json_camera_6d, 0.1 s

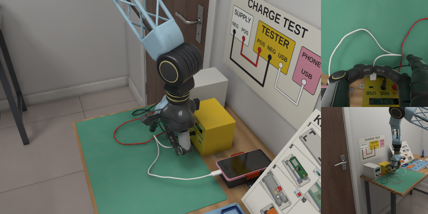R 41 111 911, -1 76 65, -40 -60 69, 0, tips 0 -13 159, 30 96 176, 0 7 161, -30 95 176. Camera 692, 0 -80 -60
{"arm": {"position": [0.041, 0.111, 0.911], "rotation": [-0.915, 0.254, -0.314, -0.404, -0.597, 0.693], "gripper": 0.000, "thumb": [0.000, -0.013, 0.159], "index": [0.030, 0.096, 0.176], "middle": [0.000, 0.007, 0.161], "ring": [-0.030, 0.095, 0.176]}}

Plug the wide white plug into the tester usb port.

{"arm": {"position": [0.051, 0.114, 0.916], "rotation": [-0.914, 0.264, -0.309, -0.407, -0.593, 0.695], "gripper": 0.000, "thumb": [0.000, -0.006, 0.155], "index": [0.030, 0.095, 0.176], "middle": [0.000, -0.005, 0.154], "ring": [-0.030, 0.095, 0.176]}}
